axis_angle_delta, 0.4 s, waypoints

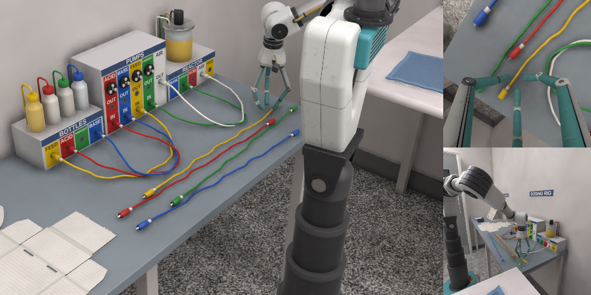R 359 -527 813, 0 0 -100, 100 1 0, 29, tips 0 -21 199, 18 11 199, -18 11 200. Base. Camera -275 1092 1795, 37 -75 -55, -89 -46 3

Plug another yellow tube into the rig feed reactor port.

position: -0.1 -2.3 -2.3; rotation: 0.79 0.51 0.33 0.1; gripper: 2.2; thumb: 0.0 0.4 0.0; index: -0.3 -0.2 0.0; middle: 0.5 -0.3 -0.1
